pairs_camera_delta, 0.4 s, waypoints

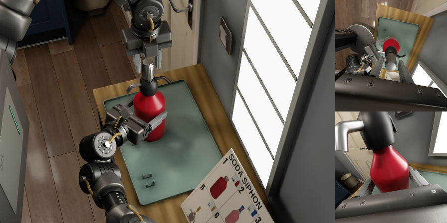R -49 -13 1526, 60 -49 63, 79 50 -37, 83. L -49 -115 1389, 0 60 80, 96 -23 17, 40. Camera 2100, 0 -60 -80

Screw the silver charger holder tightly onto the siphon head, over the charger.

R: position x=+0 y=+0 z=+0 rotation rx=+0.1 ry=+0.1 rz=-0.1 grip=-8 | L: position x=+0 y=+0 z=-1 rotation rx=+0.2 ry=-30.1 rz=-40.4
